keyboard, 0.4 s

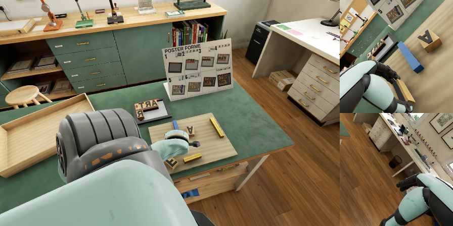R 462 414 -84, 0 100 0, 88 0 48, 81, tips 13 -10 103, 18 89 104, 3 90 105. L -13 637 386, 0 100 0, 34 0 -94, 47, tips 13 -8 105, 18 -68 106, 4 -68 106. Base. Head 61 46. Camera 1476, -2 73 68, 100 3 0

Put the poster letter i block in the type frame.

L> a25 r28 w40 e1 x16 thumb 1 -4 -1 index 0 3 -1 middle 0 2 -1
